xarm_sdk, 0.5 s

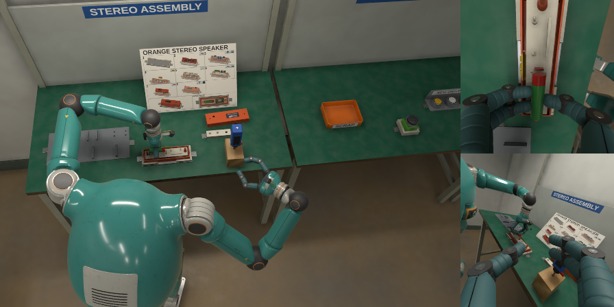R 291 -374 244, 48 87 -7, 80 -41 43, 35, tips 0 -26 145, 12 25 146, -12 25 146. L 414 4 55, 0 0 -100, -96 -28 0, 13, tips 0 16 129, 12 -14 130, -12 -14 130. Base. Camera -468 -360 1591, 51 3 -86, 14 -99 5
right.set_servo_cartesian([290.9, -373.9, 244.4, 99.1, -64.2, 142.7])
right.set_gripper_position(233)
right.move_thumb(0.0, -26.5, 145.3)
right.move_index(11.5, 25.2, 146.4)
right.move_middle(-11.5, 25.2, 146.4)
left.set_servo_cartesian([414.0, 3.8, 54.7, 179.9, 0.1, -74.0])
left.set_gripper_position(89)
left.move_thumb(0.0, 15.9, 129.3)
left.move_index(11.5, -14.3, 130.3)
left.move_middle(-11.5, -14.4, 130.4)
base.move(0.0, 0.0, 0.0)

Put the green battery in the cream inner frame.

right.set_servo_cartesian([290.9, -373.7, 244.7, 99.1, -64.1, 142.8])
right.set_gripper_position(236)
right.move_thumb(0.0, -26.2, 145.5)
right.move_index(11.5, 25.6, 146.5)
right.move_middle(-11.5, 25.6, 146.5)
left.set_servo_cartesian([413.9, 3.8, 49.7, 179.8, -0.1, -74.0])
left.set_gripper_position(0)
left.move_thumb(0.0, 12.9, 127.2)
left.move_index(11.5, -11.1, 129.0)
left.move_middle(-11.5, -11.3, 129.1)
base.move(0.1, 0.0, 0.0)
